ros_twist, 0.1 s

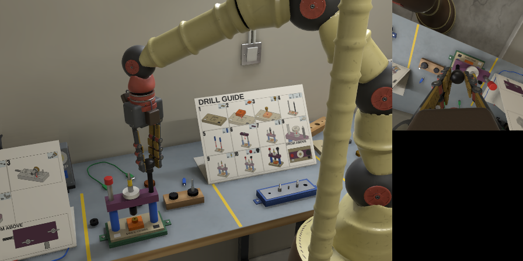R 393 438 224, 0 0 -100, -34 94 0, 31. Base. Camera -503 656 765, 83 -33 -44, -39 -92 -3

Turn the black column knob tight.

twist: {linear: {x: 0.000, y: 0.000, z: 0.000}, angular: {x: 0.00, y: 0.00, z: -2.07}}
gripper: {position: 0.023}
cmd_vel: {linear: {x: 0.000, y: 0.000}, angular: {z: 0.00}}
